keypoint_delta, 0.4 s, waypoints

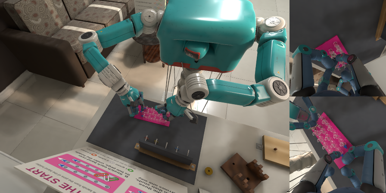R -50 609 384, 49 85 -17, -82 52 25, 6, tips 0 1 123, 20 0 91, 0 19 91, -19 0 91. L 49 605 343, -45 89 1, -3 0 -100, 0, tips 0 3 120, 19 0 91, 0 -8 122, -19 0 91. Base. Camera 649, -5 80 60, 100 6 0

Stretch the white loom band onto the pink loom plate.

R501519498502501504494505507t500499500i500500500m500500500r500500500 L496503513500499497501500497t500497498i500500500m500507496r500500500 B500500500
